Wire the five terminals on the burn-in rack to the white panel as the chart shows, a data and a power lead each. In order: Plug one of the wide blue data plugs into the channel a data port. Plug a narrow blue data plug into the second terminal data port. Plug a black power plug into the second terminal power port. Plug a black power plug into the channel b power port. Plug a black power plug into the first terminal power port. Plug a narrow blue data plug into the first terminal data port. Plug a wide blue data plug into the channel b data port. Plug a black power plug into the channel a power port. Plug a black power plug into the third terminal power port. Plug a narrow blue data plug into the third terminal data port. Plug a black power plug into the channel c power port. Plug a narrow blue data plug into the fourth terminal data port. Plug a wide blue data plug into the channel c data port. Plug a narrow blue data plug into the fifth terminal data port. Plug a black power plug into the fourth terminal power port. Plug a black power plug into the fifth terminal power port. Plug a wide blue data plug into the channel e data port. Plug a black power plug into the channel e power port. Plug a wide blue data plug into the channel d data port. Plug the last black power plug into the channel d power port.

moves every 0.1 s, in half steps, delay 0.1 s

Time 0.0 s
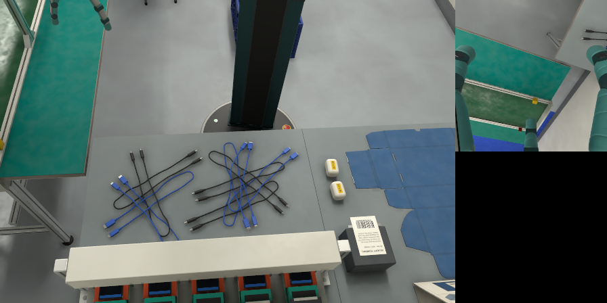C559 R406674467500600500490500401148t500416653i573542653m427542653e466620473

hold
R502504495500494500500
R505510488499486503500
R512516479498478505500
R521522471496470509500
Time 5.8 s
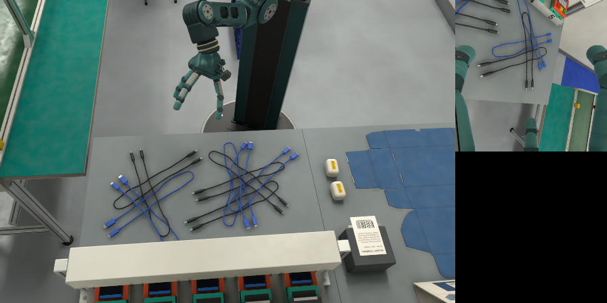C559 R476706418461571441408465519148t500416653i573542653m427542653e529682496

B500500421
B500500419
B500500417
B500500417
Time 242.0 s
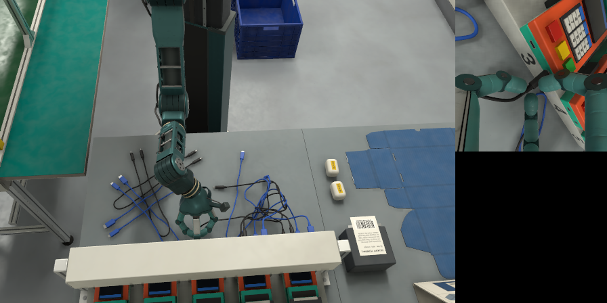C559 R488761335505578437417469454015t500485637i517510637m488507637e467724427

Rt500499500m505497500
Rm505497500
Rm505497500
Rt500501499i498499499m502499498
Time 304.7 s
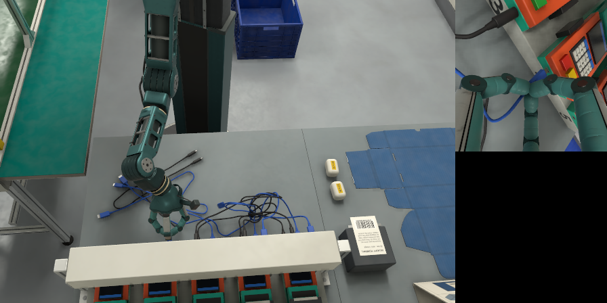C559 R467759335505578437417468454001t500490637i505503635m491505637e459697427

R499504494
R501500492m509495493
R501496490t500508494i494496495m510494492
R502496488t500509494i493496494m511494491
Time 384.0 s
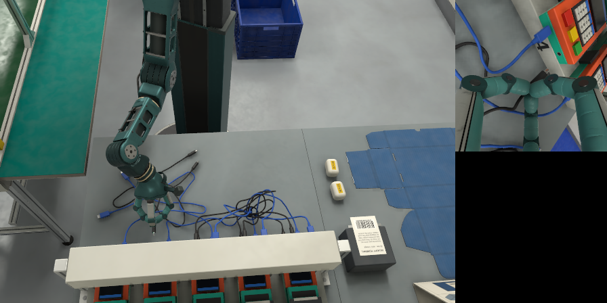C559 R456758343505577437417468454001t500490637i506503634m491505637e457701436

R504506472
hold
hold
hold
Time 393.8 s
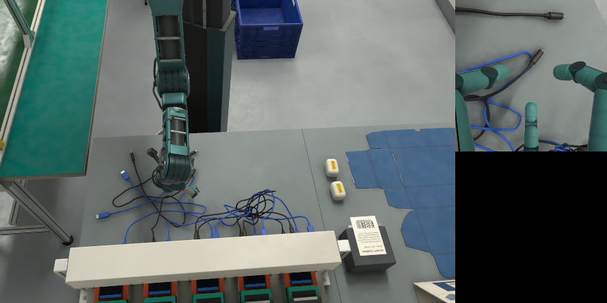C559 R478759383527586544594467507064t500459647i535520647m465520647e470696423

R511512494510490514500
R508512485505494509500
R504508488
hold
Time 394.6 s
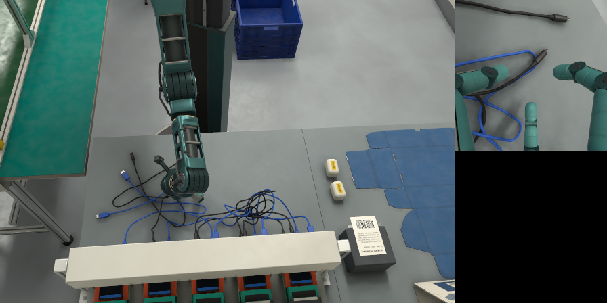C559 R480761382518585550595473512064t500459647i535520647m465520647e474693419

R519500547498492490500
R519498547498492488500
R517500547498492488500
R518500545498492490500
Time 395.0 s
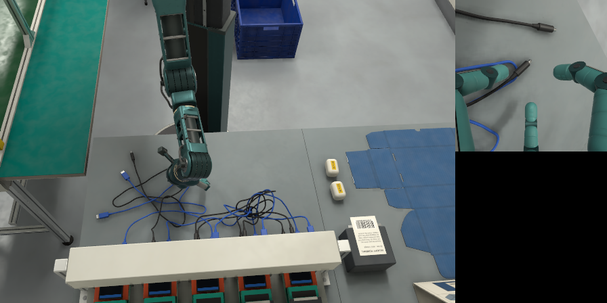C559 R484761391522585549592466517064t500459647i535520647m465520647e473698428

R518500545498492490500
R518504541498492490500
R510516526
R507528507
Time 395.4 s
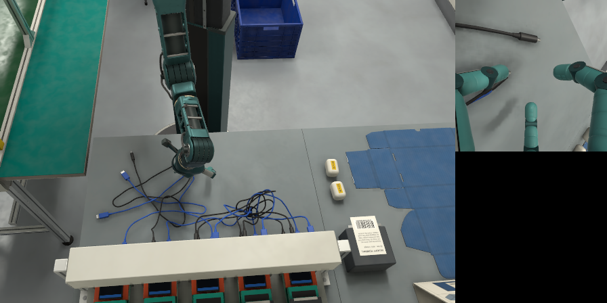C559 R488762400525584548589460524064t500459647i535520647m465520647e471702440

R513522492500500498500
R525508483
R531500480
R533500483
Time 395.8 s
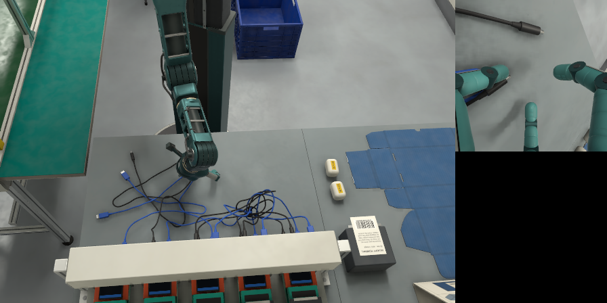C559 R491765398525584548588459524064t500460647i535520647m465520647e473701438

R533500483
R533500483
R533500481
R529500482
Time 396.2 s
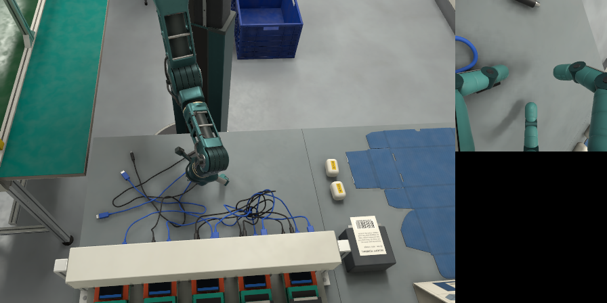C559 R499765394525584548588460524064t500460647i535520647m465520647e477698431

R518500489
hold
hold
hold
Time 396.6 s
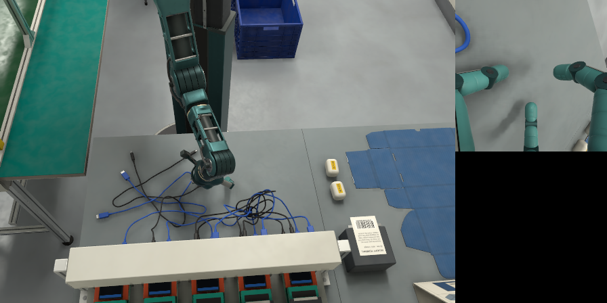C559 R502765392525584548588460524064t500460647i535520647m465520647e479697429

R496480497
R491460491502504502500
R474460474503512507500
R458472459504522511500
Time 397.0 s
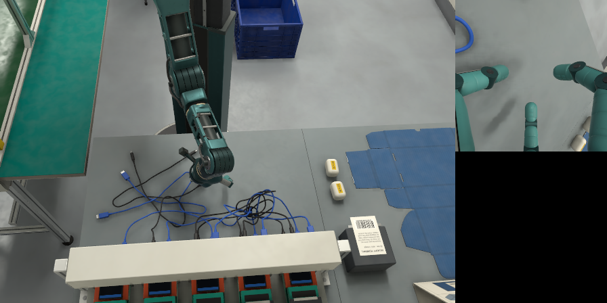C559 R499759390526584548590461520064t500460647i535520647m465520647e478697427

R450484454506528513500
R452492454506528515500
R454498455506526515500
R456500457504522513500
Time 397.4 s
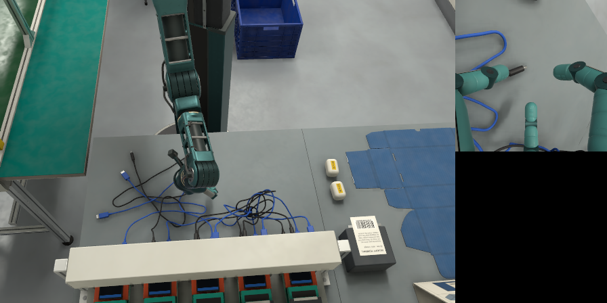C559 R489757380527584546595470499064t500460647i535520647m465520647e476691416

R461500464503514507500
R468500471
R480500483500500502500
R493500493
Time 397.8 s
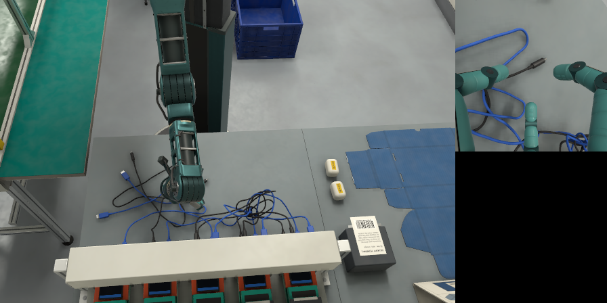C559 R482757374527584546596473493064t500460647i535520647m465520647e473685409

hold
hold
hold
R500508500e500512502
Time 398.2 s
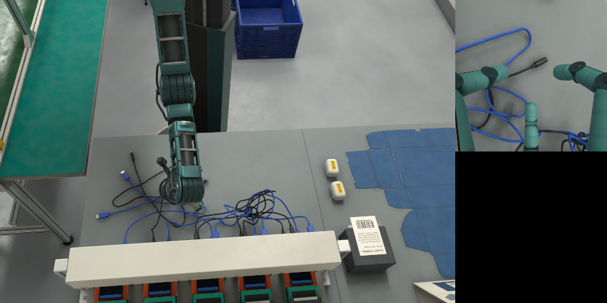C559 R482757373527585546596474493064t500460647i535520647m465520647e474685408

R500520500e500524502
R500524500e500528502
R500514500
hold
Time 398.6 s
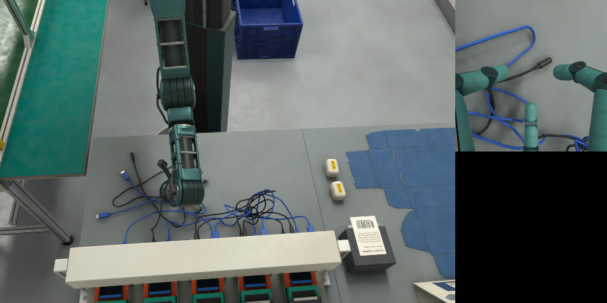C559 R482761373527585546596474493064t500460647i535520647m465520647e474690409

hold
hold
hold
R505504507500502500500t500503497i496498495m504498495
R508508511500504500500t500508492i491495490m509495490
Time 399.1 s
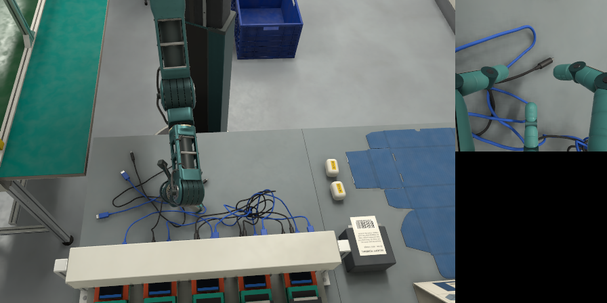C559 R482761374527585546596474493064t500460647i535520647m465520647e474689409

R510510516500506500500t500512490i490494490m510494490
R510510516500506500500i491495494m509495494
R510510516500506500500t500505497i492495498m508495498
R508510515t500503500i495497500m505497500
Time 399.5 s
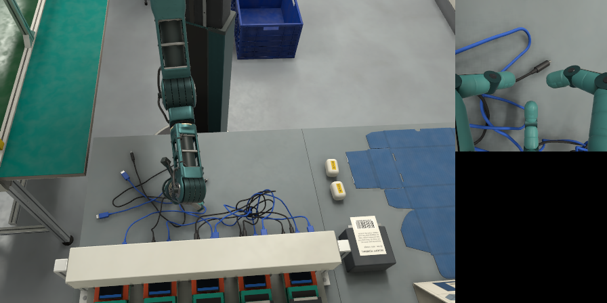C559 R484763377528585545596474489039t500472637i524514637m476514637e474692412

R510510514500504500500t500503500i496498500m504498500
R510508514500506500500t500505500i496498500m504498500
R510510516500506500500t500506500
R508510513500506500500
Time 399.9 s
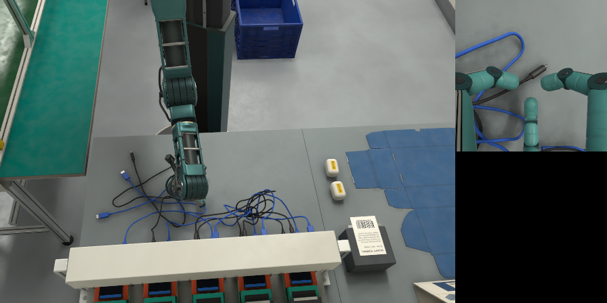C559 R486765380530585544595474486027t500476637i518510637m482511637e474694415

R508510513t500500499
R508510513500504498500t500501498i496498498m504498498
R507516509t500502500i499500500m501500500
R501520504500502500500t500502499i497499498m503499498
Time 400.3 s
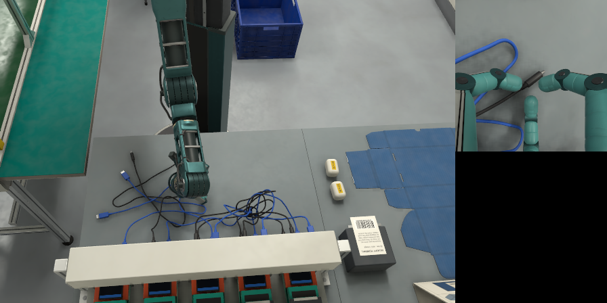C559 R488767383532585542595473482021t500479636i515509636m485509636e474696417

R500520500t500505498i494497497m506497497
R500514498t500501501i501501501m499501501
R500508498
hold
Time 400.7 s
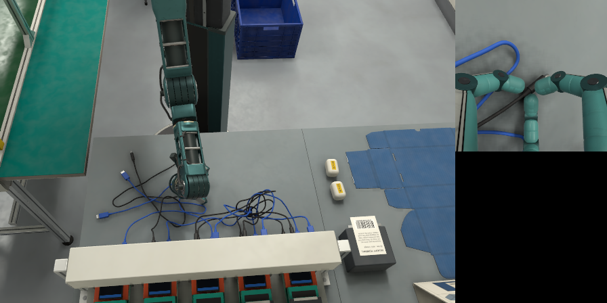C559 R488770383532585543595474482015t500482635i513508635m487507635e474695416

Rt500498502m496502502
hold
Rt500502501i498499500m500500501
Rt500505500i496498500m503498501
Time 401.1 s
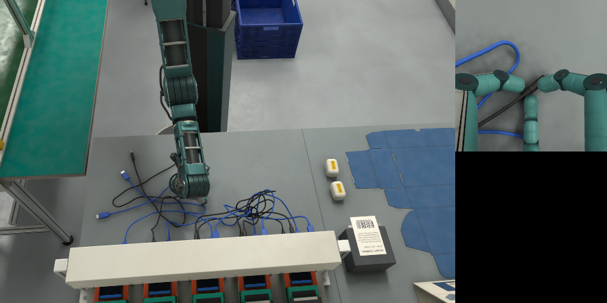C559 R488770383532585542595474482019t500482636i516509636m485508636e474695416

hold
Rt500500499i496497500m504498501
Rt500498500i496497500m504498500
Ri496497500m504498500
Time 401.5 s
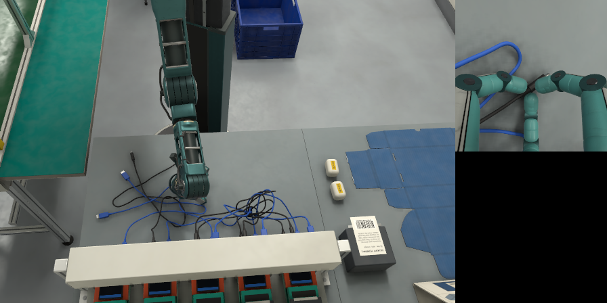C559 R488770383532585542595474482011t500485636i512507637m489507637e474695416

Ri499500500m502499500
Rt500503499i496498497m504498497
Ri495497497m505497496
hold
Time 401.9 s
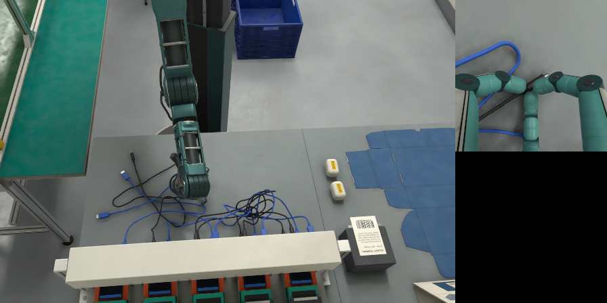C559 R488770383532585542595474482009t500485635i509505635m490506637e474695416

Rt500503499
hold
hold
Rm505497497
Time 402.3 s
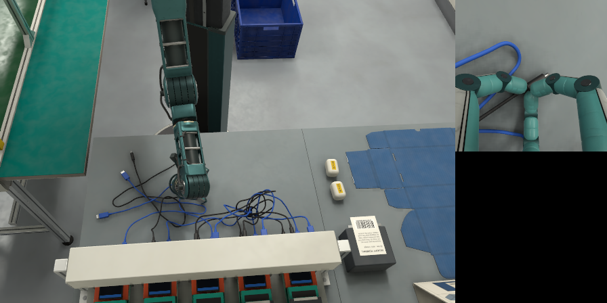C559 R488770383532585542595474482006t500485636i507504634m491505636e474695416

Rt500504498i497498499m506497496
hold
Rt500505497i496498498m507496495
Rt500506497i495497498m508496495
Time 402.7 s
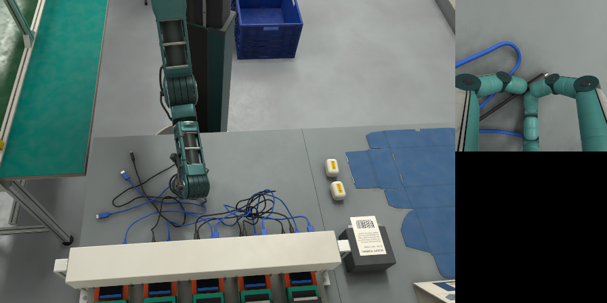C559 R488770383532585542595474482005t500485636i506504633m491505636e474695416

R502500502m508495494
R502490502t500507496i494497497m509495493
R502480500507500495500t500507496i493496496m509495493
R500472498510500489500t500508495i493496495m510494492
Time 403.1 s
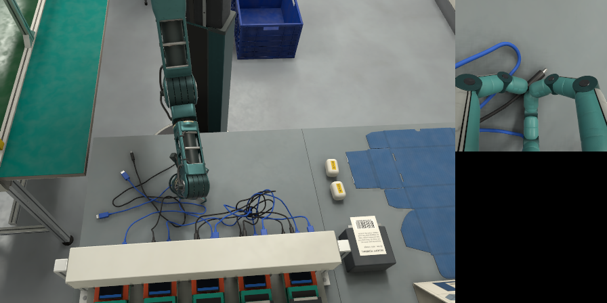C559 R488769383532585543595473482003t500486636i506503634m492505636e474695416

R494478497507502483500t500505497i496497497m508495495
R488488498501504480500
R482492499498508473500i495497497
R480488499495512469500t500505497
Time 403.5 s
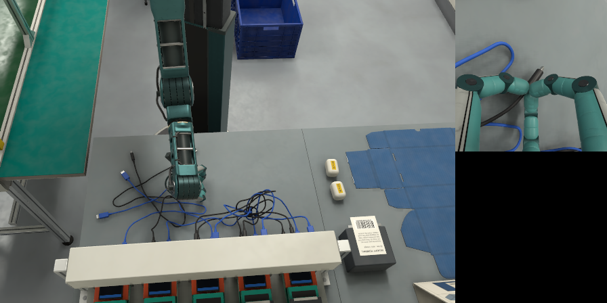C559 R487765382544578545590462479002t500488636i505503634m492505636e469696416

R476486498491514466500
R474484500489514466500
R472482500487516468500
R469480502486518470500m509495494
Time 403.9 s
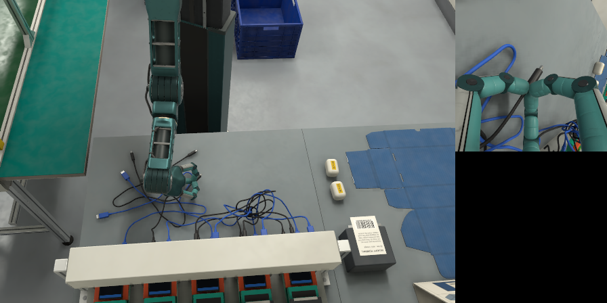C559 R483761382566567534575440474002t500488636i505503635m492505637e461700423

R467480501484520473500
R465478501483524475500
R463478503485528478500
R461478502487530482500t500506496i494496495
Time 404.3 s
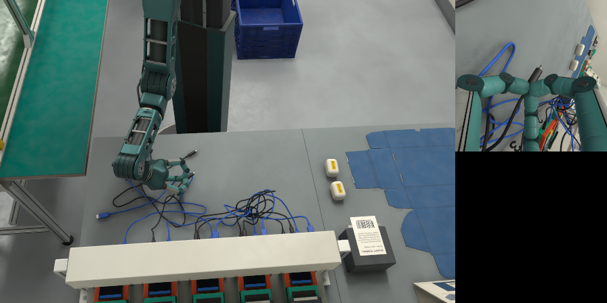C559 R476756381582556514557423471002t500488636i505503635m492505637e456704433

R460480500488532484500t500505497i494497496
R460480498490532486500t500506496
R460482496494534489500
R460484496495536491500
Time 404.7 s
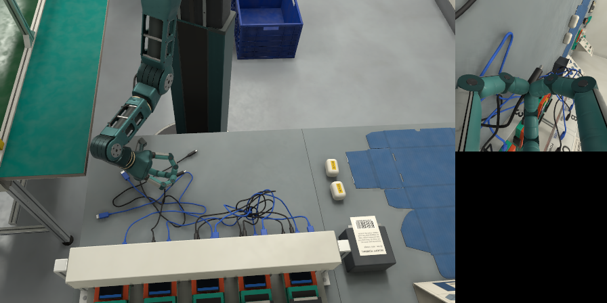C559 R467752381588547489541415467002t500488636i505503635m492505637e453706441

R460484496497536491500
R460486496501536492500
R460488494503538494500
R460490494503538494500
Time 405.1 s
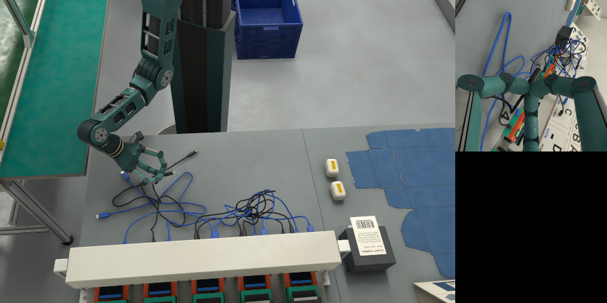C559 R459748379584542465526413458002t500488636i505503635m492505637e453707447

R461490492505536493500
R461492490507536493500
R461492490507536493500
R461492488509536493500
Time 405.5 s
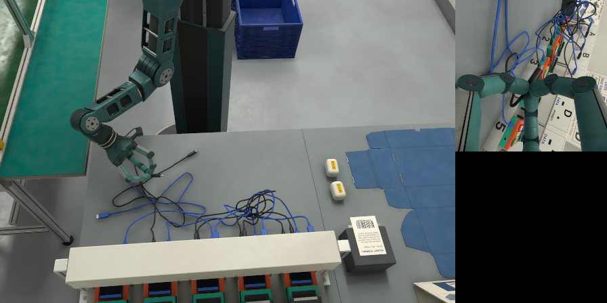C559 R450746377573540445509414450002t500488636i505503635m492505637e453708450

R462494486509536491500
R462494484511536492500
R462496482513534492500
R462498480514534490500
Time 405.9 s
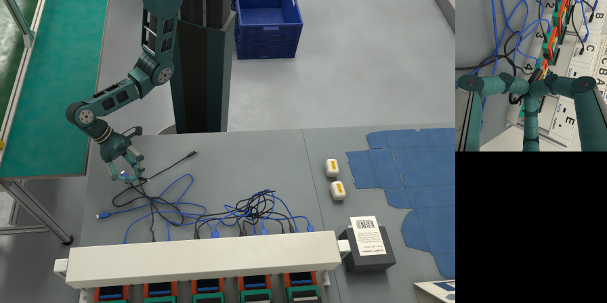C559 R441745373559541430489418443002t500488636i505503635m492505637e452708450

R465500479514532490500
R469500475516532490500
R472504474520532491500
R474506472520530489500
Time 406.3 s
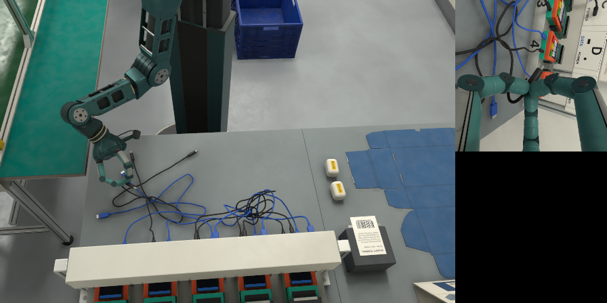C559 R433745368544545422469427440002t500488636i505503635m492505637e449707448

R478508468520530489500
R481510465520530489500
R485512465522530491500
R485514463522530491500
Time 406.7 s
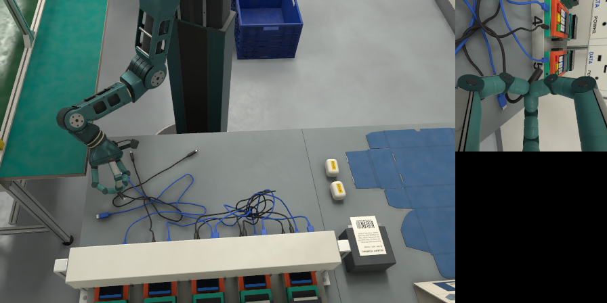C559 R428747361530554422449439439002t500488636i505503635m492505637e446705443

R491516464522530491500
R493516465522528491500
R495516463524528491500
R495516463524530491500
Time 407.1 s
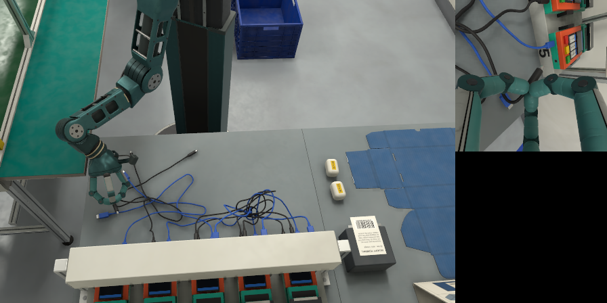C559 R426751354518565426433453442002t500488636i505503635m492505637e444703437

R499516464522530491500
R501516464521528493500
R500518458517522496500
R499520449510514498500
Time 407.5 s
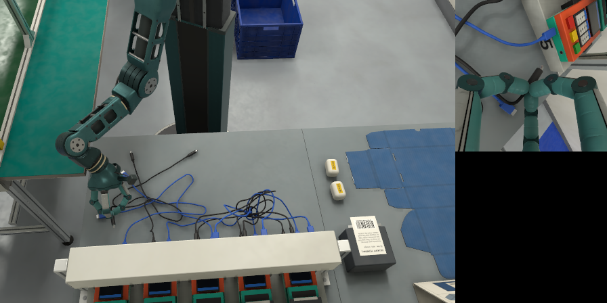C559 R425755347508575434420465451002t500488636i505503635m492505637e443700431

R500520447504506499500i494496495m510494493
R501516454t500507495i493496494m511494492
R502508474i492495494m512493491
R501500492t500508494i491495493
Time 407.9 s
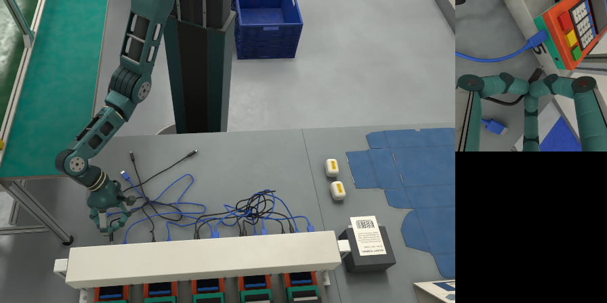C559 R425759335505578437417469454002t500488636i505503635m492505637e440693419

Rt500507495i493496494m511494492
Rt500506496i494497495m509495493
R500500500500502500500
R503498496496508499500
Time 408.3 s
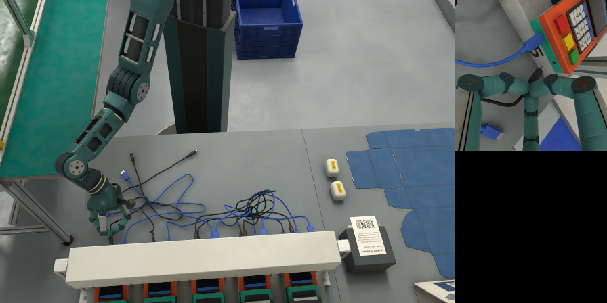C559 R425759335505578437417468454002t500488636i505503635m492505637e440693419

R505494493492514499500
R505494493492518499500
R505492493492518501500
R505492493490518501500
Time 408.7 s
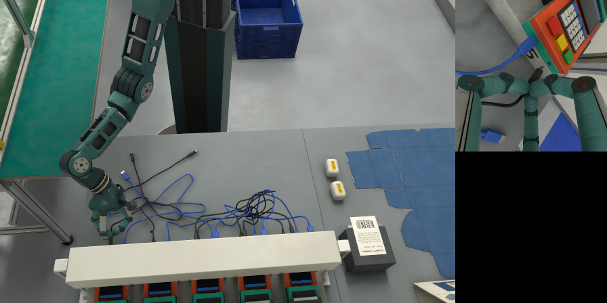C559 R426758334499575434413467463002t500488636i505503635m492505637e442696422

R505494495492516499500
R501500494494510499500
R497504493
R495508495
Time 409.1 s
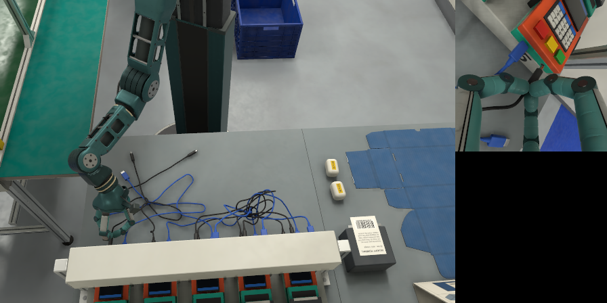C559 R426757332492571430409465475002t500488636i505503635m492505637e445698426

R493506495
R495506495
R497506495
R499504494
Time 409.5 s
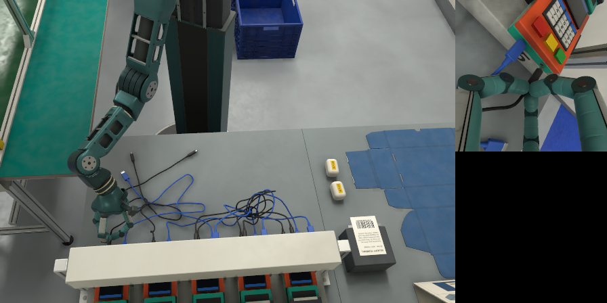C559 R425759331492571430409465475002t500488636i505503635m492505637e444697424

R499502492
R501500490500500500500i493496496m510494493
R502498488t500507496i493496495m511494492
Rt500508495i492495494m512493491
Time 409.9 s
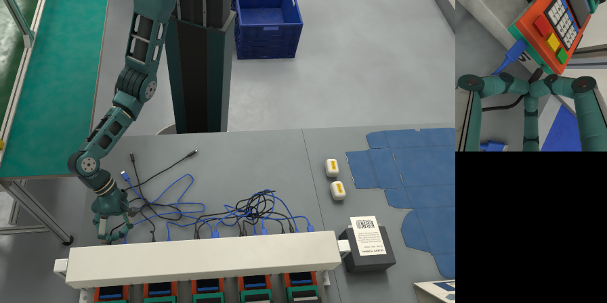C559 R425759331492571430409466475002t500488636i505503635m492505637e444697423

R499500490i491495493
hold
hold
R498498488
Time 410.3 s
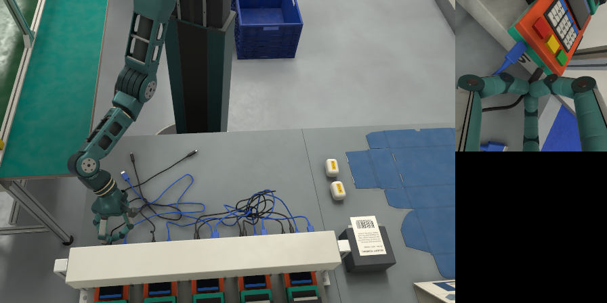C559 R426759331492572431409466475002t500488636i505503635m492505637e444697423

R498498484
R500498476
R500498470
R499496467
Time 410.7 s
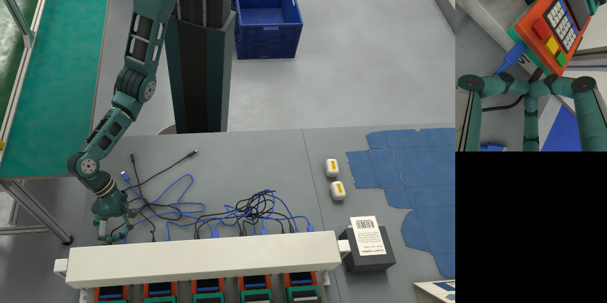C559 R426759330493572431409466475002t500488636i505503635m492505637e443695421

R497496467
hold
R499498478
R498498484
